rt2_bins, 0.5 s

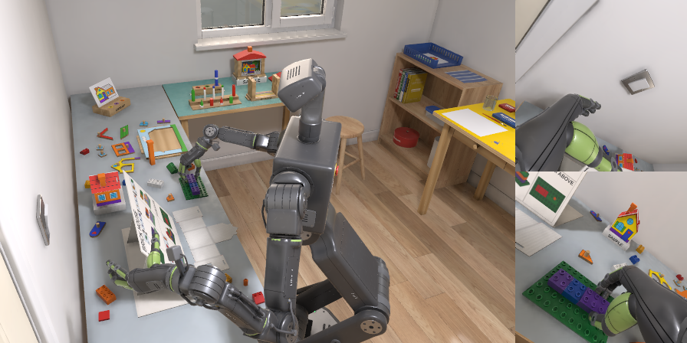R 537 -321 30, -2 12 -99, 77 63 6, 25, tips 16 25 124, 24 66 126, 7 65 125, -10 43 56, -22 42 51. L 351 467 387, 67 -74 -5, -68 -64 35, 96, tips 15 12 123, 21 -106 124, 4 -106 125, -13 -107 122, -28 -104 102. Base. Camera -76 1105 1109, 18 -81 -56, -97 -24 3

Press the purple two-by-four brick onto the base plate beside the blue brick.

0 127 128 120 128 128 128 226 128 128 128 128 128 128 128 126 126 128 128 128 128 128 128 127 128 128 128 128 128 0 128 128 128 128 128 128 128 128 128 128 128 128 128 128 128 128 128 128
